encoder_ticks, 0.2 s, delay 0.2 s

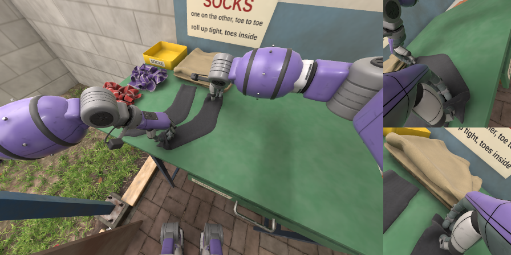R joints 113 30 -97 90 45 -74 87, 624 -102 835, 0 0 -100, 96 -28 0, 16, tips 16 36 121, 21 64 124, 4 68 124, -12 68 122. L joints 81 60 -66 129 67 -56 1, 409 100 835, 0 0 -100, -45 89 0, 14, tips 16 -37 121, 21 -64 124, 4 -68 124, -12 -67 122. Torso joints 367. Base. Head 0 55. Camera 177 0 1235, 57 0 -82, 0 -100 0
3336,2386,943,3077,2561,1205,3040,16,16,36,121,21,64,124,4,68,124,-12,68,122,2975,2725,1300,3511,2816,1410,2064,14,16,-37,121,21,-64,124,4,-68,124,-12,-67,122,367,0,0,2048,2047,2674

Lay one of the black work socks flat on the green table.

3334,2389,943,3090,2557,1198,3048,4,16,41,120,21,58,124,4,63,124,-12,61,122,2978,2712,1298,3505,2810,1403,2069,4,16,-42,121,21,-58,123,4,-62,124,-12,-62,122,367,0,0,2048,2047,2675
